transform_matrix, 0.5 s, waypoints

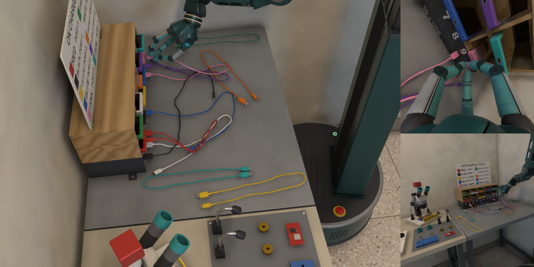R 603 22 97, 78 31 -54, 57 -70 42, 6, tips 0 -9 153, 11 7 152, -11 6 152. Base. Camera 245 1081 1058, 13 -61 -78, -99 -14 -6
matrix: 0.245 0.571 0.784 0.603 0.637 -0.704 0.313 0.022 0.731 0.422 -0.536 0.097; gripper: 0.006; thumb: 0.000 -0.009 0.153; index: 0.011 0.007 0.152; middle: -0.011 0.006 0.152
base: 0.000 0.000 0.000

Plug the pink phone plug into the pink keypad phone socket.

matrix: 0.242 0.569 0.786 0.608 0.637 -0.704 0.313 0.023 0.732 0.425 -0.533 0.098; gripper: 0.000; thumb: 0.000 -0.005 0.150; index: 0.012 0.006 0.153; middle: -0.008 0.004 0.151
